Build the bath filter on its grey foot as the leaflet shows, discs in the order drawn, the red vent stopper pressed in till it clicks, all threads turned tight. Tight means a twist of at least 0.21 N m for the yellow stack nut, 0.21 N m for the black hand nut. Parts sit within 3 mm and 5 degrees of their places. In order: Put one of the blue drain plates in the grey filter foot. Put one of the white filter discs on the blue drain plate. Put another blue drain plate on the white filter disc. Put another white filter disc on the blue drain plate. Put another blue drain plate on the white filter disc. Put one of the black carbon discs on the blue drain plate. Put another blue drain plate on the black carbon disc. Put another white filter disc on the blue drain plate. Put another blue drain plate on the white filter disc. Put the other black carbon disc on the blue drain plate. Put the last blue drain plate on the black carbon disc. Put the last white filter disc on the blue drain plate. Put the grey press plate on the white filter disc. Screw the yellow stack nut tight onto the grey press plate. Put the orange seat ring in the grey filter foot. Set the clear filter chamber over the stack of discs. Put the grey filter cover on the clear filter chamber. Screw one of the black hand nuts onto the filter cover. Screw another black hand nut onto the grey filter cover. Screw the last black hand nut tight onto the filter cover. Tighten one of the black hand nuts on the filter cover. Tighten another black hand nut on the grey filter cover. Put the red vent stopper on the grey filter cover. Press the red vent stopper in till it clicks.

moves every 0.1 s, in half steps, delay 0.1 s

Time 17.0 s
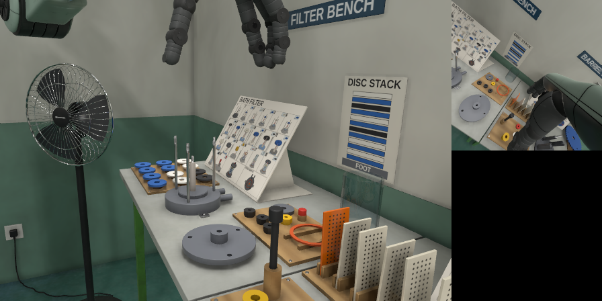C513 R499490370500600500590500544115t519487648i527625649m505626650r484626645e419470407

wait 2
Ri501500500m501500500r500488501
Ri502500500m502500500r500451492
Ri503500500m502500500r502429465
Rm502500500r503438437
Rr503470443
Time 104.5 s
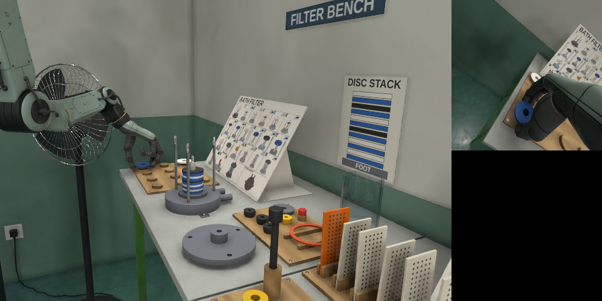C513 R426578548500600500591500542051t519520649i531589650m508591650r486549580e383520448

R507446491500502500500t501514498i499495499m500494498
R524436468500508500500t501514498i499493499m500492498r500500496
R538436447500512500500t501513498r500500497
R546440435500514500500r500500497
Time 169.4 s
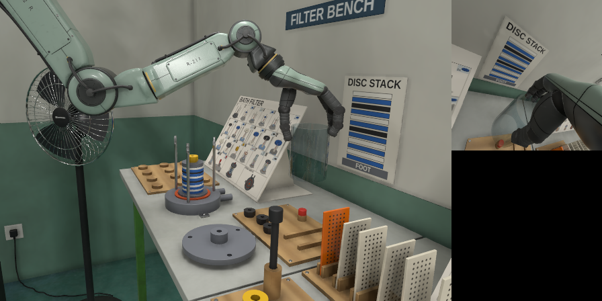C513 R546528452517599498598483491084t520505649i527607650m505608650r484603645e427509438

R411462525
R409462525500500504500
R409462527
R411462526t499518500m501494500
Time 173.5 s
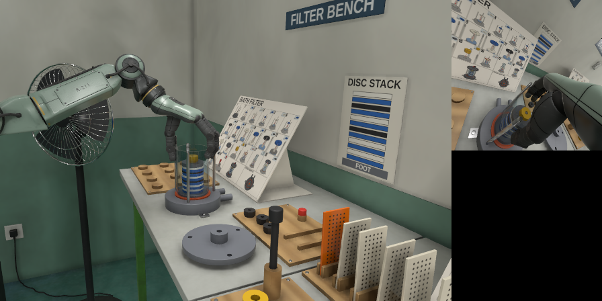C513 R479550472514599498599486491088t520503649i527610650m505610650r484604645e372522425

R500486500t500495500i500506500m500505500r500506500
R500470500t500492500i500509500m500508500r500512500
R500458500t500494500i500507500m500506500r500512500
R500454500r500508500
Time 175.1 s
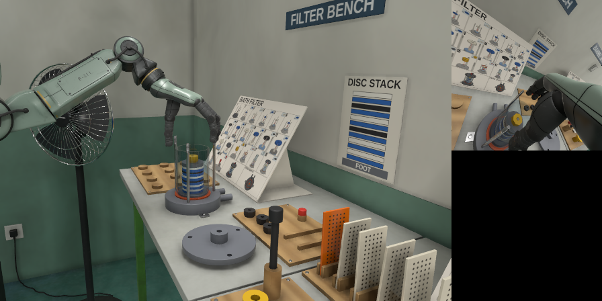C513 R478539472514599498599486491105t520494649i527618650m505618650r484618645e375522427

R506490482500496500500t500503500i500495500m500496500r500496500
R512486467501492502500t500506500i500492500m500493500r500493500
R518496449500492504500t500509500i500490500m500490500r500490500
R522508439500490504500t499510500i500489500m500489500r500489500
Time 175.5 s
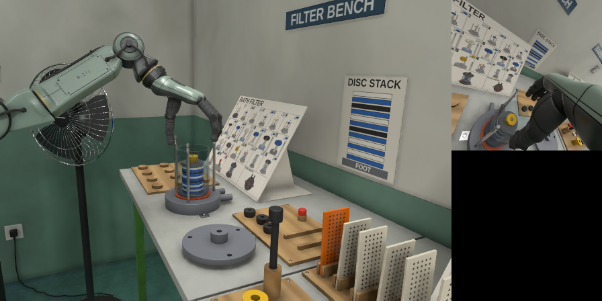C513 R481538465512599499599488495092t520500649i527610650m505611650r484612645e374522428

R522520434500488504500t499510500i500489501m500489500r500489500
R523528430499488503500t499510500i500489500m500489500r500489500
R524534429499488503500t500509500i500489500m500489500r500489500
R523538432500488504500t500509500i500489500m500489500r500489500
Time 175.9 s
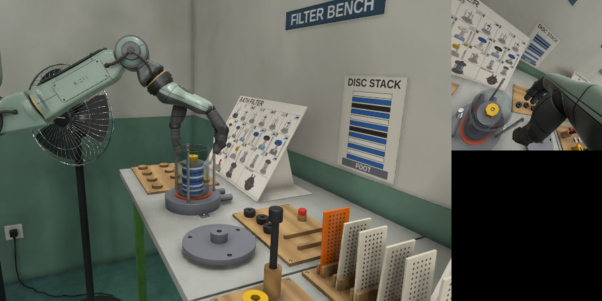C513 R486544450509600500599491505066t519512649i527596650m505598650r484598645e372522429

R523538432500488504500t500509500i500495500m500495500r500495500
R523538432497488503500t500509500i500496500m500495500r500495500
R524538433497488503500t500501500i500497500m500498500
R524540433499488503500t501508498i500492499m500494499
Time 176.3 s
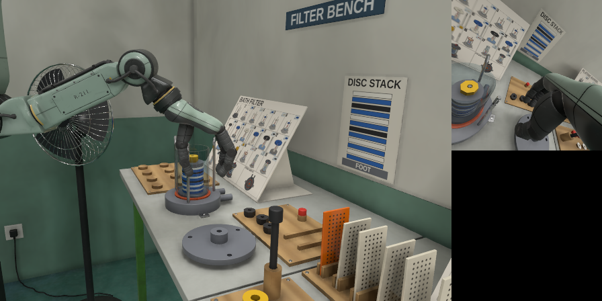C513 R491552435505600501599495515049t519521649i527589650m505590650r484590645e377522430

R521540432499490503500t500501500i500499500m500499500
R522538434497490503500t500504500i500499500m500499500
R521538437498488505500t500499500i500504500m500501500
R521536441500490504500i500502500
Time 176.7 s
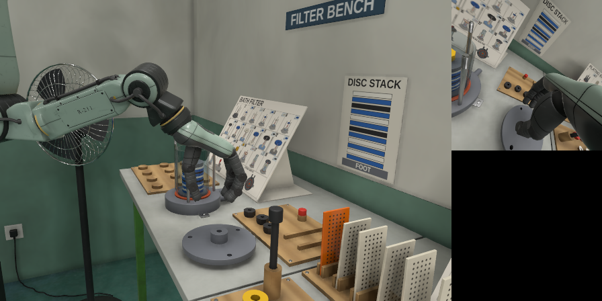C513 R495561420502600501597498525044t520524649i527587650m505588650r484589645e384522429

R518530449499492503500
R513522460498492501500
R508512477498496501500
hold
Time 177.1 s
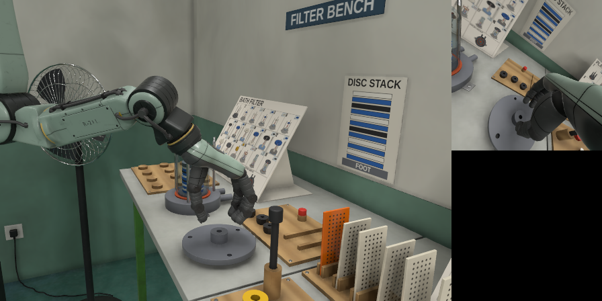C513 R498567411500600501595500530046t520523648i527588650m505588649r484589645e390521426

hold
hold
R498518501
R498534501
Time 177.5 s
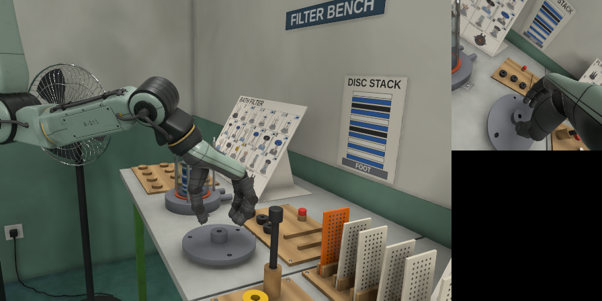C513 R498568411500600500596500530046t520523648i527588650m505588649r484589645e390521426

R500536500
R500530500t500501500i500499500m500499500r500498500
R500520500t500504500i500495500m500495500r500495500
Rt500508500i500492500m500492500r500492500
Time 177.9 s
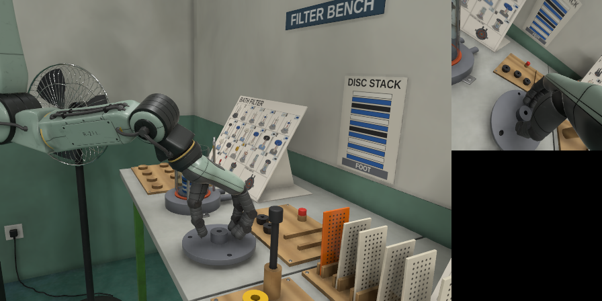C513 R498575411500600500596500529043t520524648i527587650m505587649r484588645e390521426

R500502500t500511500i500490500m500490500r500490500
R500502500t500510500i500489500m500489500r500489500
R500502500t500505500i500490500m500490500r500490500
R500504500t501506498i500496498m500500499r500497500
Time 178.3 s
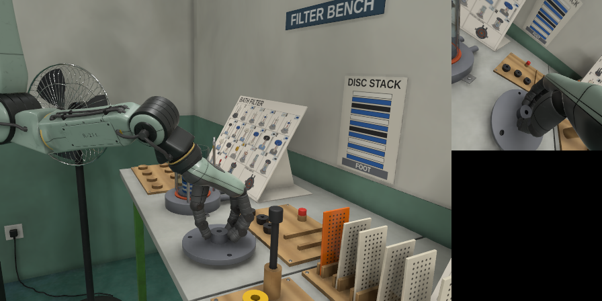C513 R498575411500600500596500529028t519531649i527578651m505577651r484575646e390521426

R498504501t502516495i500493497m500499498r500501500
R498498501t502525492i499489495m501498497
R500472500t502523493
R501440502t502523494i499484496m501493498r500498500
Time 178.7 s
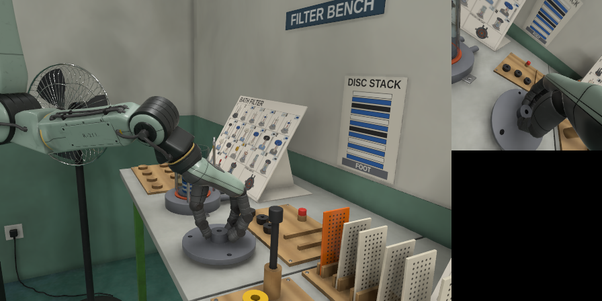C513 R498573411500600500596500530026t520534647i527580650m505579650r484576646e389521426

R500414504500502500500t502521494m500492497
R496402510
R493398520500504500500
R491402530500506500500
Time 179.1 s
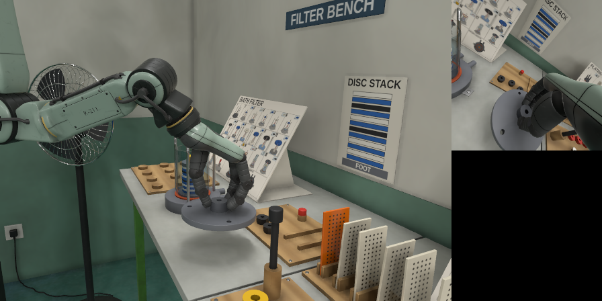C513 R497553414501600500596499528026t519534648i527580650m505579649r484574646e391521426

R487408542501508502500
R484412555501512502500
R480422565501514502500
R476432573501514502500
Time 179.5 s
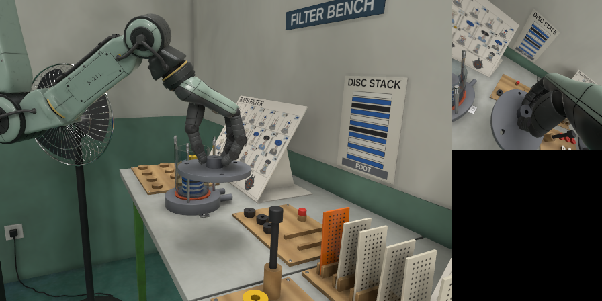C513 R494535425500600500598500519026t519534648i527580650m505579649r484574646e392521428

R473440581500516500500
R473450585500516500500
R472458588501516502500
R472464588503518501500
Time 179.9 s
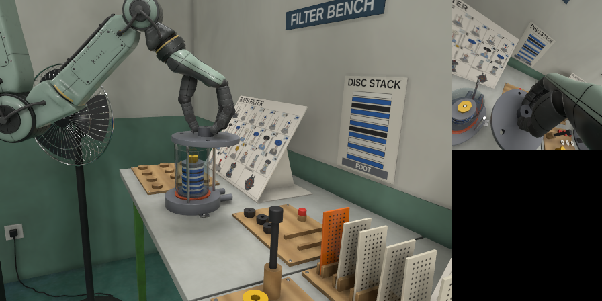C513 R488524444500600499600500506026t519534648i527580650m505579649r484574646e392521431

R471472586502518499500
R473478585500516500500
R473494585501516502500
R473512585501516502500
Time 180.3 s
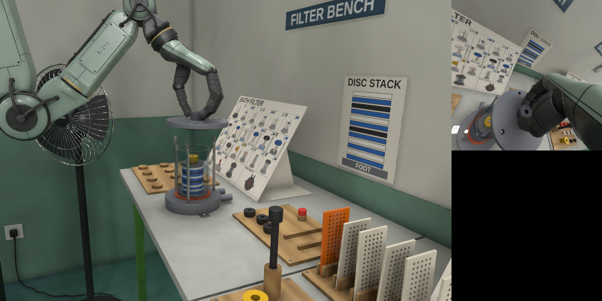C513 R482520463500600499600500492026t519534648i527580650m505579649r484574646e393521436

R479534563501512502500
R490548528
R498536505502502499500
R499514498
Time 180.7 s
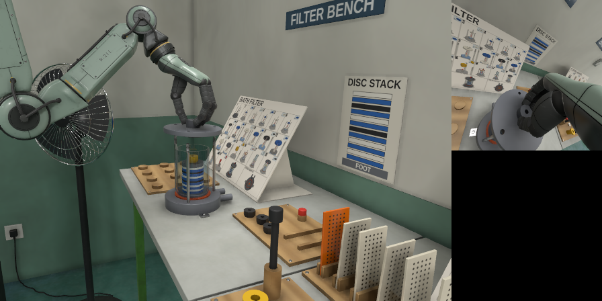C513 R479528472500600499599500486026t519534648i527580650m505579649r484574646e389521436

hold
hold
hold
R499500498
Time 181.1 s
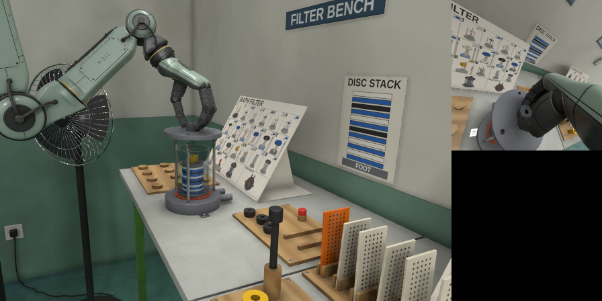C513 R479529472500600500599500486026t519534648i527580650m505579649r484574646e388521436

R497504499501498497500
R496508500502498495500
R496508500
R497508499
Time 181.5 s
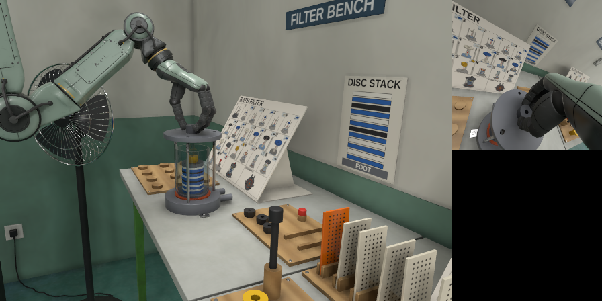C513 R479531471502600501599498487026t519534648i527580650m505579649r484574646e385522434

R500510500
R500510500
R499508498
R499508498
